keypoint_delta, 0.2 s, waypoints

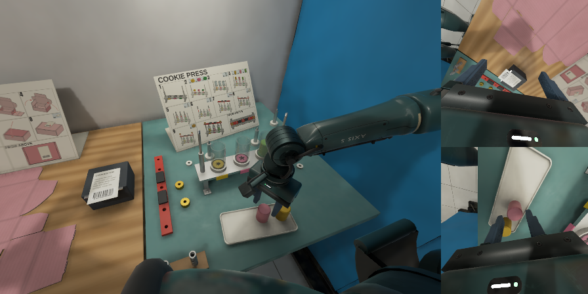R 122 435 260, 0 100 0, -73 0 68, 46. L -452 215 186, 0 100 0, -74 0 67, 110. Base. Head -19 41. Camera 511, 0 66 75, 100 0 0

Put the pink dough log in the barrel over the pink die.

R501515501 L500500500 B500500500 E499500
